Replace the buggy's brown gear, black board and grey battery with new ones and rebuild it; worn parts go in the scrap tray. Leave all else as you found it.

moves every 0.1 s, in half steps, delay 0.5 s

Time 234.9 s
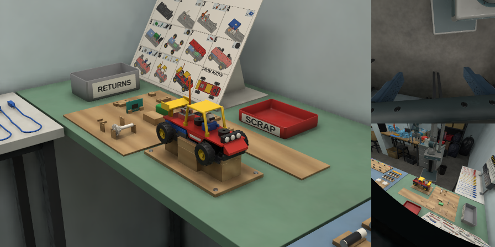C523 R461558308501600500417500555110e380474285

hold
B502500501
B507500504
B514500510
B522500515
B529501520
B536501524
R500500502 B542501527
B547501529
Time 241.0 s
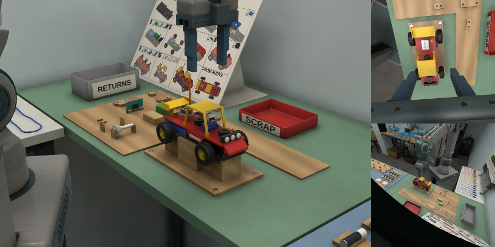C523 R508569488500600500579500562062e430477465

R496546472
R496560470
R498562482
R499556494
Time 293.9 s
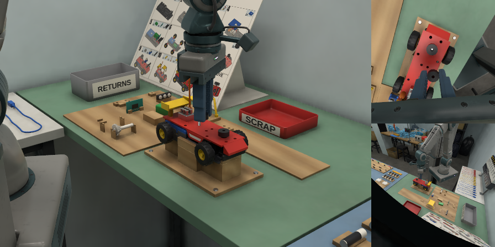C523 R507590474500600500452500412020e439478455

R541528449498604500500
R542534455498604500500
R541542459498604498500
R536552468498606498500
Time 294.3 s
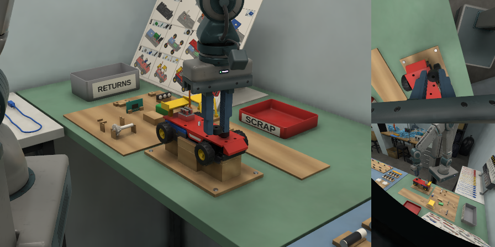C523 R513591460500600500404500470020e442479454

R530558478500602498500
R522562485500590498500
R514558489500568500500
R507552496500536500500
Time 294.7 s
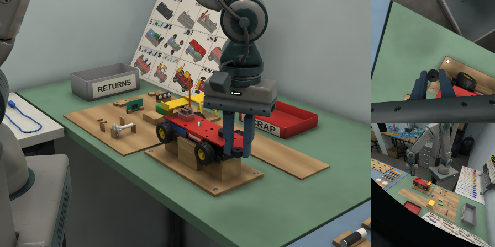C523 R520596450500600500407499536020e452483455

R502540500
R498526500
R498514500
R500506500500500500500
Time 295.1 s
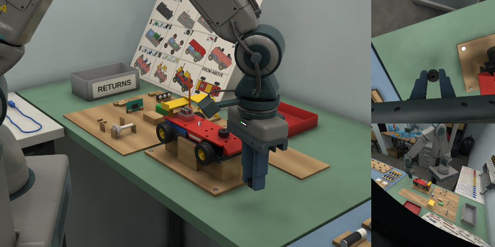C523 R527610445500600500461500592020e464490459

hold
hold
R500500500500500500510
R500500500500500500507
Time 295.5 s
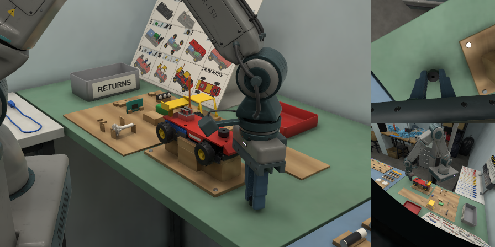C523 R528618444500600500470500595020e470495461

hold
hold
R500494500
R500476500
R498462502500506500500
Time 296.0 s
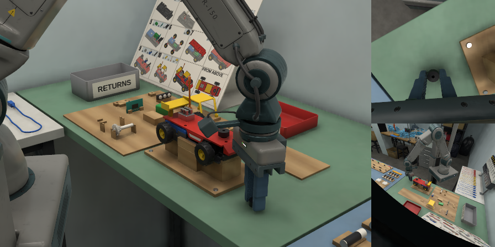C523 R528618444500600500470500595030e470495461

R497456505500518500500
R496458509500540500500
R495460515500568500500
R490464522500590500500
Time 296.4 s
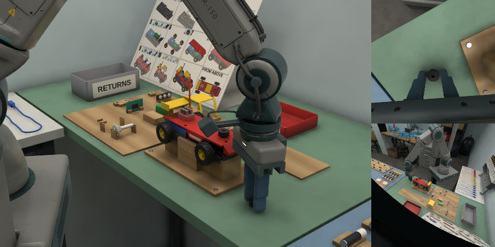C523 R528617444500600500470500595027e470495461

R489464527498600500500
R487466529498604500500
R486466531500604500500
R484468532500606500500
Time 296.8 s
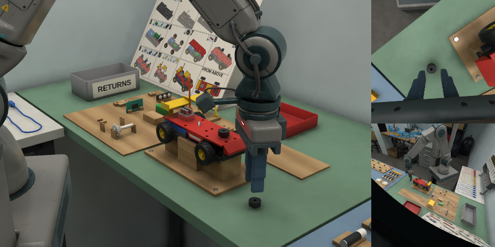C523 R527608446500600500491500600027e465491462

R484470534500606500500
R485474536500604500500
R485474536500604500500
R483476538500606500500
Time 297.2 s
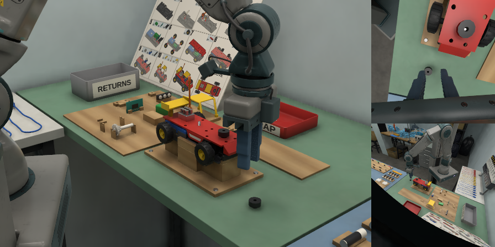C523 R525601451500600500552500585027e458489470

R484478540498606500500
R483482538498600500500
R485488536500590500500
R487496529500572500500
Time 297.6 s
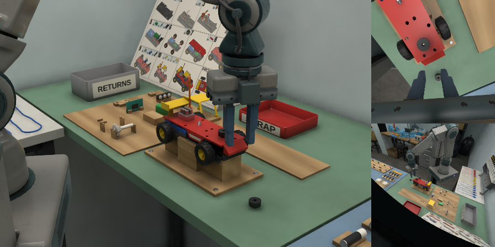C523 R521594459500600500599500515027e451488479

R490508520500544500500
R495516513500520500500
hold
hold
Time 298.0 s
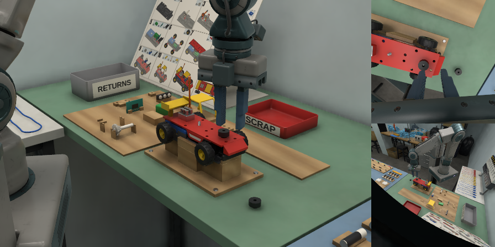C523 R518590466500600500587500451027e444489489

R498500500500500500500
hold
R500500500
R500502498
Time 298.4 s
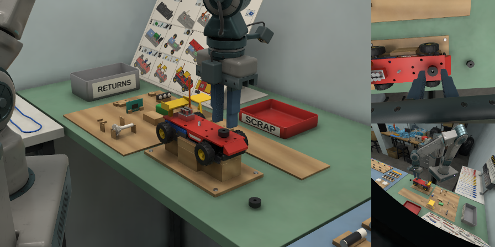C523 R516591471500600500563500423027e442492495

R500512498
R498520500
R500522500
R500518500
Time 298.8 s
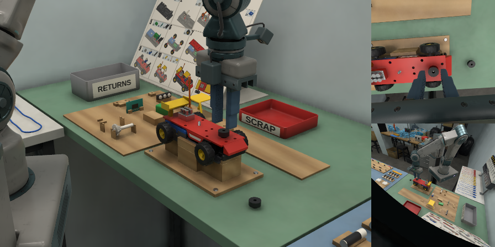C523 R516591471500600500563500422027e442492495

R500512500
R500506500500500500473
hold
hold
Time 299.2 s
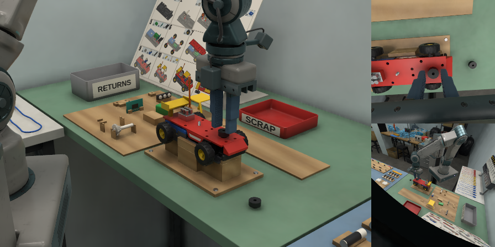C523 R516594471500600500563500423027e443493496

hold
R498500500500482500500
R498500500500436500500
R498500500500396500500
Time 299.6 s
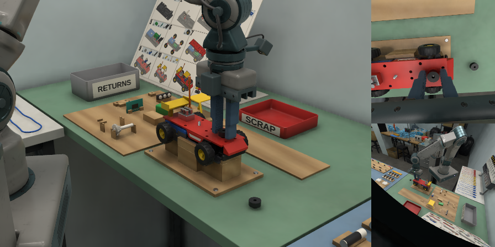C523 R516597471500600500563500423021e444494496

R500500500500380502500
R500500500500378502500
R500500500502378502500
R500500500502380502500
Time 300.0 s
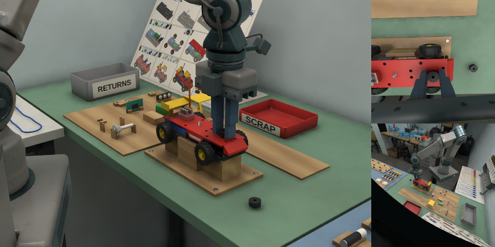C523 R516597471500600500571500430021e444493496

R500500500500380502500
R500500500500378502500
R500500500500378502500
R500500500500380502500
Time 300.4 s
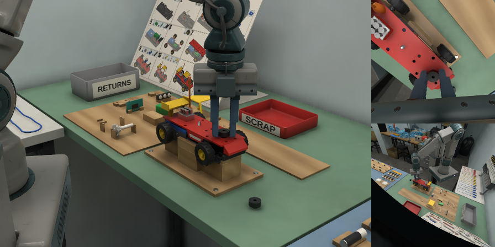C523 R516596471500600499600500509021e445488486

R500500500502380502500
R500500500502378502500
R500500500500378500500
R500500500500380500500
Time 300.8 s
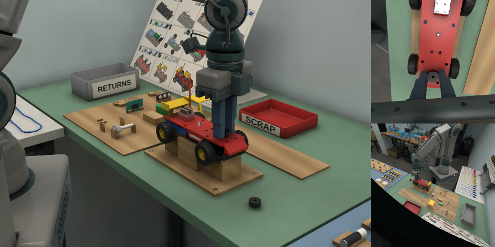C523 R516596471500600500555500583021e446485476

R498500500500380500500
R498500500500378500500
R498500500500378502500
R498500502500378502500
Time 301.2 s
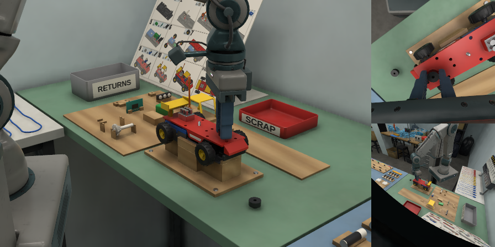C523 R516596471500600500481500598021e447483469

R498500502500378502500
R498500502502380502500
R498500500502380502500
R498500500500378502500
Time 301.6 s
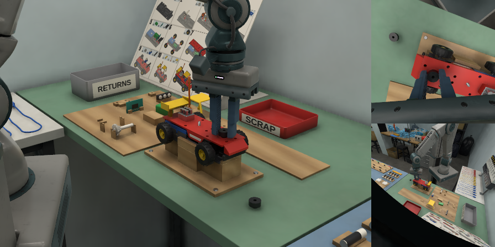C523 R516596471500600500407501537021e448482464

R498500500500378502500
R498500500500398502500
R498500500500444500500
R498500500500482500500
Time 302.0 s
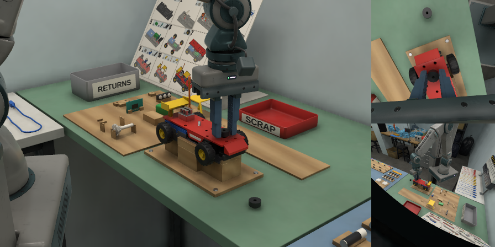C523 R516596471500600500413500451021e449482460

hold
hold
R498500502500500502510
R498500502500500502506
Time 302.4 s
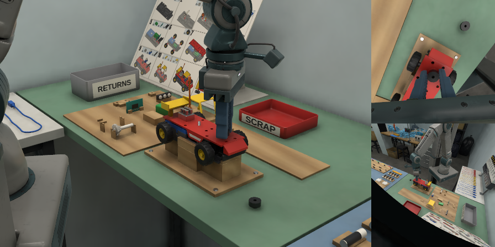C523 R516596471500600500473500404021e450482456

R500500500500502500500
hold
R500500500500520500500
R500500500500564500500
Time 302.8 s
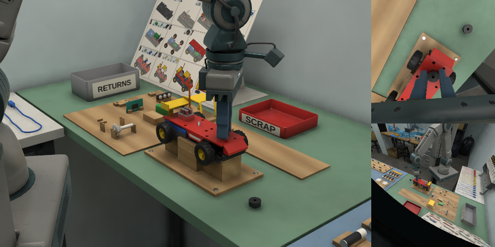C523 R516596471501600500476500403021e449482455

R500500500500602500500
R500500500498618500500
R500500500498622500500
R500500500500622500500
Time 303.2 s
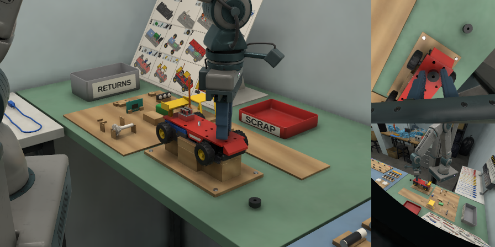C523 R516596471500600500474500403027e450482455

R498500500500622500500
R500500500498622500500
R500500500498620500500
R500500500500620498500
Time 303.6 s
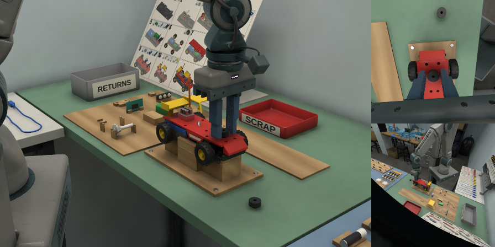C523 R516596471500600500416500445027e449482458

R500500500500622498500
R500500500500622500500
R500500500500620500500
R500500500500620500500
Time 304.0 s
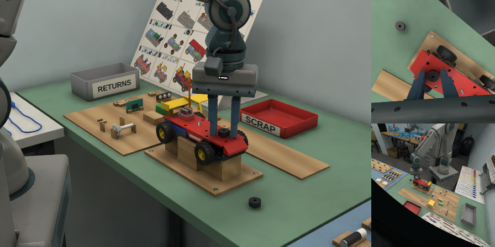C523 R516596471500600500405500531027e448482463

R500500500500622500500
R500500500500622500500
R500500500500622500500
R498500500498620500500
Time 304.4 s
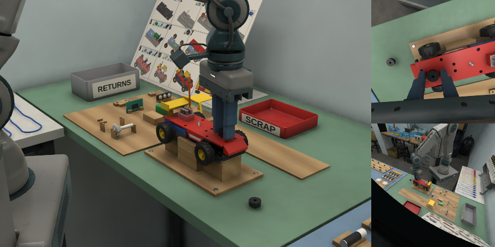C523 R516596471500600500465500594027e447483468

R500500500498620500500
R500500502500622500500
R500500500500622498500
R500500500500620498500
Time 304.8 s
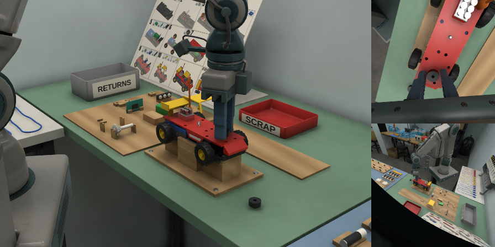C523 R516596471500600500541500591027e446484474

R500500500500620500500
R500500500500622500500
R500500500500602500473
R500500500500556500500
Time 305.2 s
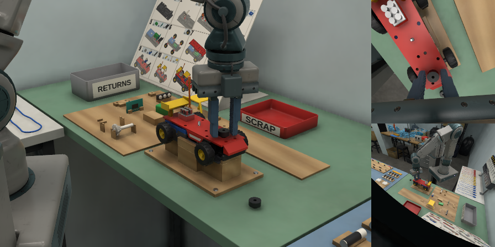C523 R516596471500600500599500514027e445487482

R500500500500518500500
hold
R500500500500480500500
R500500500500434500500
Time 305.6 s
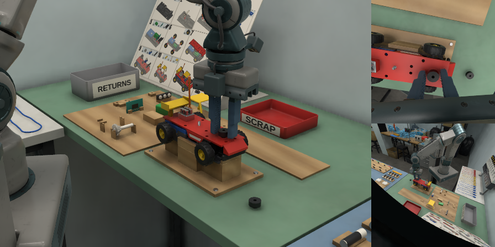C523 R516596471500600500574500433027e444491492

R500500500500396500500
R500500500500380500500
R500500500500380500500
R500500500500380502500
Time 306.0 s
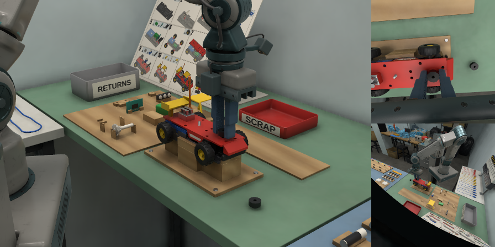C523 R516596471500600500564500423021e444493496

R500500500500378502500
R500500500502378502500
R500500500502380502500
R500500500500380502500
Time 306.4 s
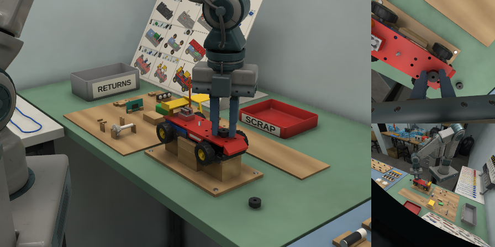C523 R516596471500600500597500476021e444489488

R500500500500378500500
R500500500500378500500
R500500500500378502500
R500500500500380502500
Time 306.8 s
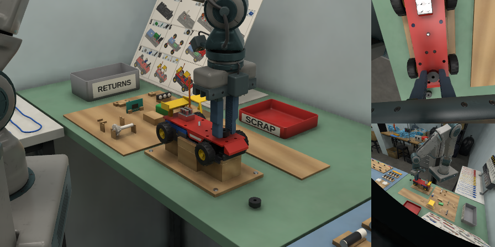C523 R516596471500600500573500569021e445485478

R500500500500380500500
R500500500502378500500
R500500500500378502500
R500500500500378502500
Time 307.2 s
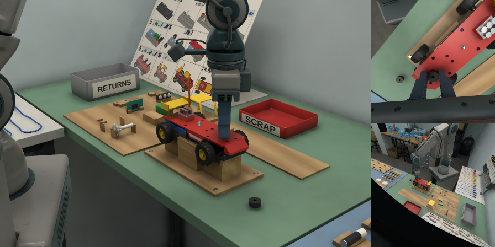C523 R516596471500600500492500600021e446483471

R498500500500380502500
R498500500500380500500
R500500500500378502500
R500500500500378502500
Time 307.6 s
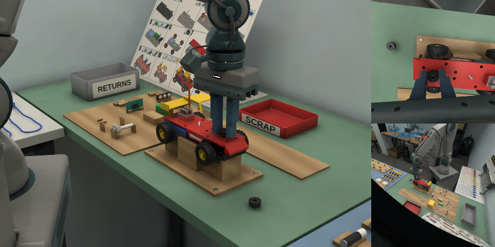C523 R516596471501600500417501556021e447482465

R500500500500378502500
R498500500502380500500
R498500500502398500500
R500500500500442502500
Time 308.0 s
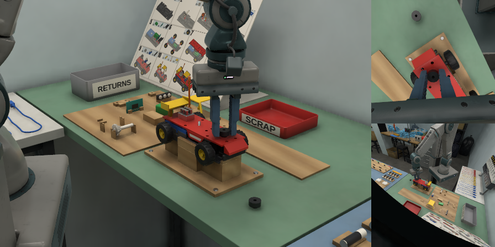C523 R516596471501600500404500471021e448482461

hold
hold
hold
R500500500500500500510
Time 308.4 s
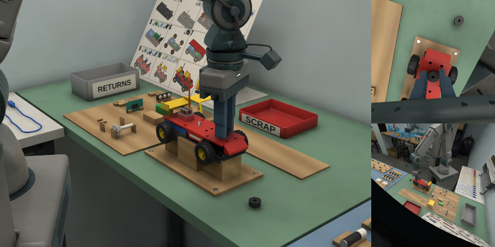C523 R516596471501600500452500412021e449482456

R500500500500500500506
hold
hold
R500500500500518500500
R498500500500564500500
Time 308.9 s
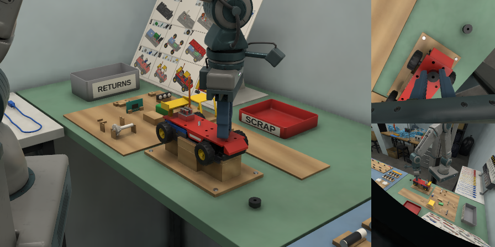C523 R516596471500600500476500403021e450482455

R498500500500604500500
R500500500500620500500
R500500500498622500500
R500500500498622500500
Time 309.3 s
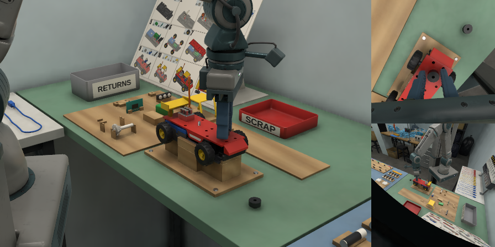C523 R516596471500600500476500403027e450482455

R500500500498620500500
R500500500500620498500
R500500500500622498500
R498500500500622500500
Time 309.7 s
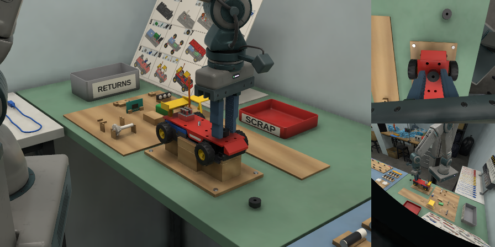C523 R516596471500600500423500437027e449482458

R500500500500620500500
R500500500500620500500
R500500500500622500500
R500500500498622500500
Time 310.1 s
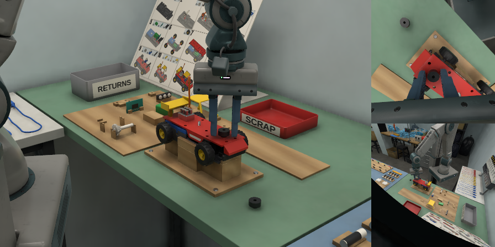C523 R516596471500600500402500520027e448482463

R500500502498622500500
R500500500500620500500
R500500500500620500500
R500500500500622500500
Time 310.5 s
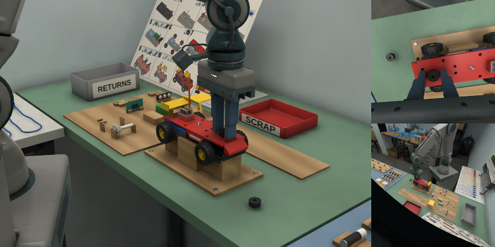C523 R516596471501600500454500589027e447483468

R500500500500622498500
R500500500500620498500
R498500500500620500500
R500500500500622500500
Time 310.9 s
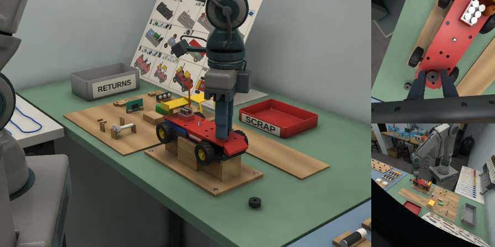C523 R516596471500600500541500591027e446484474

R500500500498622500500
R500500500498620500500
R500500500500602500473
R500500500500556500500
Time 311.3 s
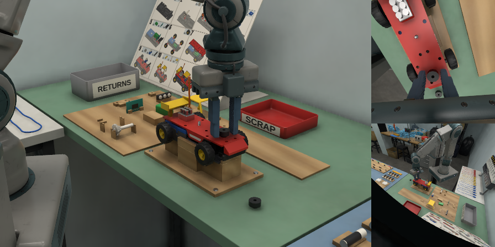C523 R516596471501600500597499526027e445486482

R500500500500518500500
hold
R500500500500480500500
R500500500500434500500
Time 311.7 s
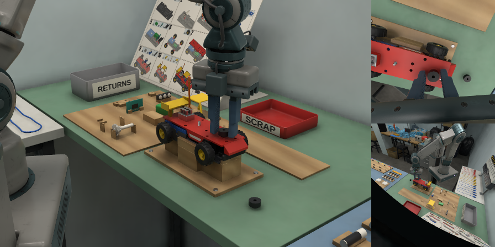C523 R516596471500600500581500441027e444491492

R500500500500396500500
R500500500500382500500
R500500500502380500500
R500500500502378500500
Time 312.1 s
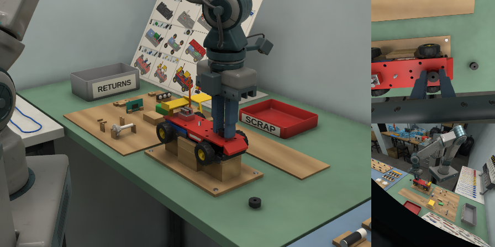C523 R516596471500600500563500422021e444493495

R500500500500378502500
R500500500500380502500
R500500500502380502500
R500500500502378502500
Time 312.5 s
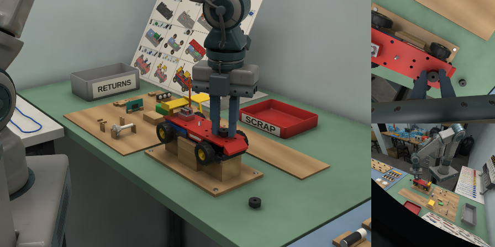C523 R516596471500600499597500476021e444489488

R500500500500378500500
R500500500500380500500
R500500500500380500500
R500500500500378502500
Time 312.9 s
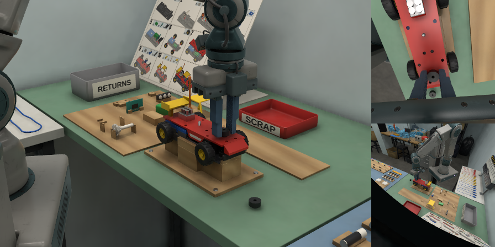C523 R516596471500600499580500560021e445485478

R500500500500378502500
R500500500500380500500
R500500500502380500500
R500500500500378502500
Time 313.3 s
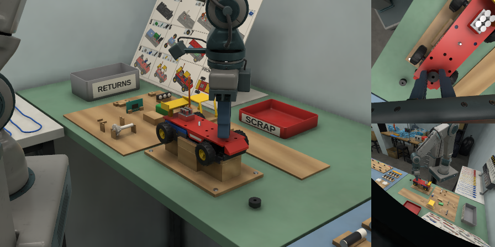C523 R516596471500600500503500600021e446483471

R500500500500378502500
R498500500500378502500
R498500500502380502500
R498500500502380502500
